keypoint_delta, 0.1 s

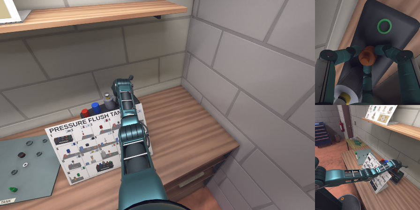R -220 579 648, -15 94 32, 41 35 -84, 32, tips 0 -24 152, 21 12 153, -22 13 153. Base. Camera 745, 0 70 71, 100 0 0

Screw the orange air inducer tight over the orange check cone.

R500501500499499503502503494t500494500i504503499m497502499
